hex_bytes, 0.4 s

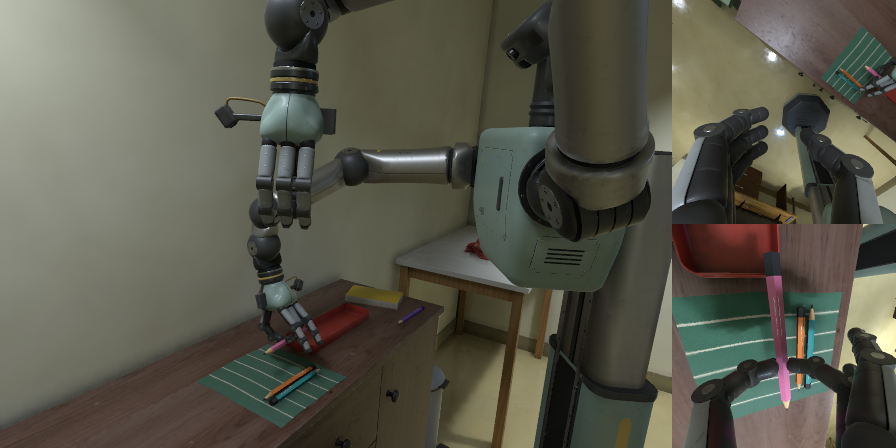R -91 488 948, 26 95 -15, 81 -30 -50, 7, tips 0 -15 129, 23 78 145, 0 10 131, -23 78 145. L -54 104 567, 0 100 0, 7 0 100, 36, tips 0 28 145, 23 -26 147, 0 -26 147, -23 -26 147. Base. Camera 1359, 1 21 98, 100 -5 0

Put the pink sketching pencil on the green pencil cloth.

55B8A39C77C87E387DFFF8008008008008008008008008008008008007FD7F4802800800800B51800800800800800800800800800800800800800800800
